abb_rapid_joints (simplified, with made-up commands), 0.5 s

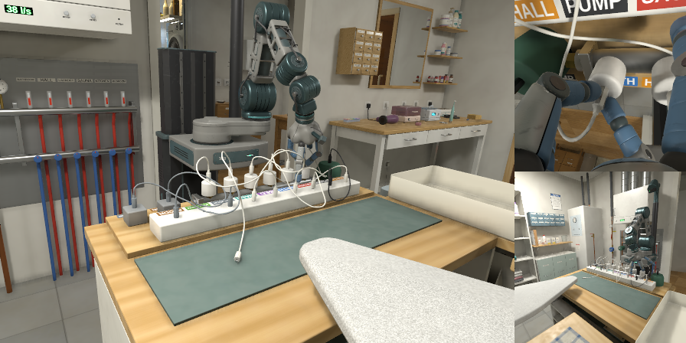R joints -74 82 11 135 -22 48 148, 317 225 894, -24 29 -93, -78 -63 0, 6, tips 0 -12 156, 98 0 156, 0 13 156, -98 0 156. Torso joints 586. Base. Camera 1180 -541 1180, -80 53 -28, 54 84 4
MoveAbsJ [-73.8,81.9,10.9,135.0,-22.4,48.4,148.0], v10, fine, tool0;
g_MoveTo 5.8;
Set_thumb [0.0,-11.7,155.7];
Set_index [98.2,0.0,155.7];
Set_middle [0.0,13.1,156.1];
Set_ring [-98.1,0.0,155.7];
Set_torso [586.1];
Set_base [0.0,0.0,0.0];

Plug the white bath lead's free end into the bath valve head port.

MoveAbsJ [-73.9,81.8,10.6,135.1,-22.3,48.5,148.1], v10, fine, tool0;
g_MoveTo 13.8;
Set_thumb [0.0,-15.9,156.2];
Set_index [99.2,0.0,155.4];
Set_middle [0.0,16.9,156.4];
Set_ring [-98.3,0.0,155.4];
Set_base [-0.1,0.0,0.0];
